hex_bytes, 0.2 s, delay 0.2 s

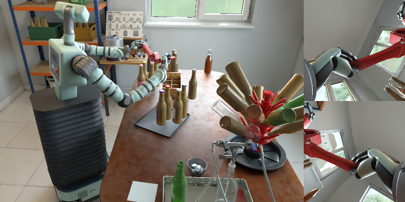R 123 610 1687, 56 19 81, -16 -93 33, 10, tips 11 33 102, 21 55 106, 5 56 106. L -75 612 2010, 98 14 12, -16 95 27, 10, tips 10 -34 102, 20 -56 105, 5 -57 106. Base. Camera 899, 0 49 87, 100 0 0

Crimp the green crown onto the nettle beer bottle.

85CA3881C9A87CA4ABFFF80080080080080080080080080086E5C084165C7DDB62FFF800800800800800800800800800800800800
